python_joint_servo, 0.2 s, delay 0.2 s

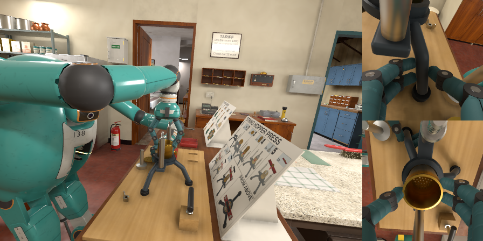R joints 96 36 -65 90 -89 97 -115, 466 -19 175, 0 1 -100, 99 16 0, 48, tips 0 -34 146, 12 31 146, -12 31 147. L joints 44 42 -33 89 -68 73 -149, 425 54 58, -22 -87 -45, -96 11 25, 13, tips 0 15 144, 12 -16 146, -12 -15 146. Torso joints 472. Base. Camera 563 -615 395, -8 97 -22, 99 9 7
right.servo_j([1.677, 0.630, -1.133, 1.579, -1.559, 1.688, -2.005])
right.gripper.move(0.048)
right.move_thumb(0.000, -0.034, 0.146)
right.move_index(0.012, 0.031, 0.146)
right.move_middle(-0.012, 0.031, 0.147)
left.servo_j([0.770, 0.733, -0.584, 1.553, -1.184, 1.272, -2.596])
left.gripper.move(0.013)
left.move_thumb(0.000, 0.015, 0.144)
left.move_index(0.012, -0.016, 0.146)
left.move_middle(-0.012, -0.015, 0.146)
torso.move(0.472)
base.move(0.000, 0.000, 0.000)

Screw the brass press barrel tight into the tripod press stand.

right.servo_j([1.681, 0.630, -1.137, 1.582, -1.561, 1.683, -1.078])
right.gripper.move(0.033)
right.move_thumb(0.000, -0.027, 0.145)
right.move_index(0.012, 0.026, 0.146)
right.move_middle(-0.012, 0.026, 0.146)
left.servo_j([0.770, 0.734, -0.584, 1.554, -1.183, 1.273, -2.597])
left.gripper.move(0.000)
left.move_thumb(0.000, 0.005, 0.140)
left.move_index(0.012, -0.006, 0.143)
left.move_middle(-0.012, -0.008, 0.144)
